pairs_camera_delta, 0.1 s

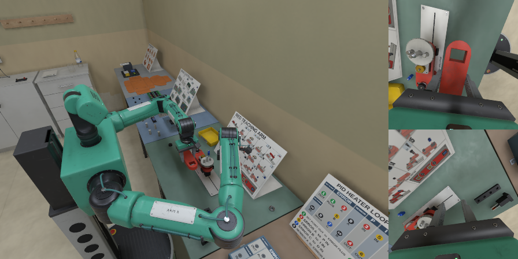R 152 195 987, 4 81 58, -8 58 -81, 41. L -33 150 1096, 4 81 58, -90 28 -33, 54. Base. Camera 1713, -4 -81 -58

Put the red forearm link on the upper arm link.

R: position x=+44 y=+34 z=-13 rotation rx=+0.2 ry=+6.5 rz=+4.6 | L: position x=+49 y=-4 z=-28 rotation rx=-0.1 ry=+0.2 rz=-0.3 grip=-10 | base forward=+0 left=+0 turn_left=+0.0
